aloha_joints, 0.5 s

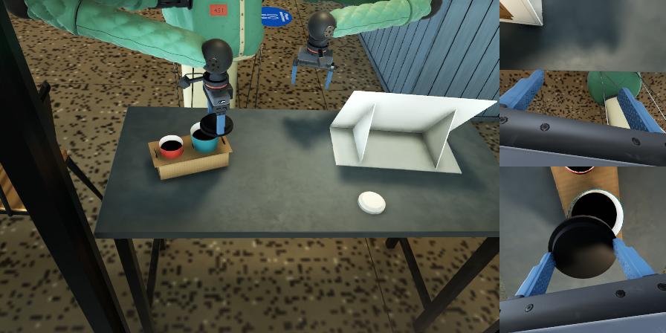R joints 117 49 -115 118 -77 78 -26, 676 -207 1021, 0 0 -100, -100 0 0, 83. L joints 93 55 -88 136 -86 91 -128, 531 177 991, 0 0 -100, -49 -87 0, 106. Torso joints 617. Base. Camera 1547 -464 1765, -64 28 -72, 34 94 6
[1.627, 0.963, -1.541, 2.381, -1.504, 1.596, -2.229, 0.96, 2.040, 0.861, -2.004, 2.061, -1.345, 1.370, -0.454, 0.75, 0.617, 0.000, 0.000, 0.000]

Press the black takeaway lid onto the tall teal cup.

[1.627, 0.962, -1.541, 2.379, -1.504, 1.597, -2.230, 0.96, 2.049, 0.929, -2.027, 2.120, -1.367, 1.375, -0.460, 0.72, 0.616, 0.000, 0.000, 0.000]
